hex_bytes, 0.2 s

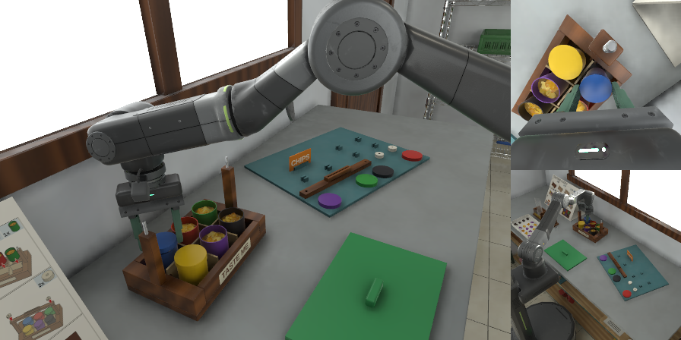R -205 428 526, 3 100 -9, -96 0 -29, 59. Base. Camera 526, -3 48 88, 100 5 0

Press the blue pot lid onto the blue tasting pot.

81A8038187FA72D8008ED800800800
